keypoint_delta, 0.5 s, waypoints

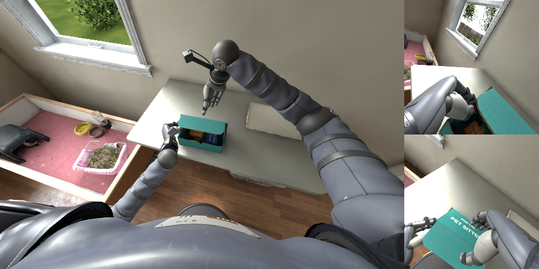R 13 395 396, -24 90 -36, 11 39 91, 69, tips 15 5 125, 21 89 125, 4 89 125, -12 89 122, -27 88 109. L -104 516 402, 51 42 75, 82 0 -57, 0, tips 17 -36 125, 21 -51 126, 5 -50 124, -12 -46 121, -27 -48 110. Base. Head 5 56. Camera 1482, 0 83 55, 100 0 0

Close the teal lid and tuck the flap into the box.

R471553515524490478516504482t500501500i500500500m500500500r500500500l499503499 L500502501501501499501501499t500487495i499507497m500503499r500500500l500500500 E500500
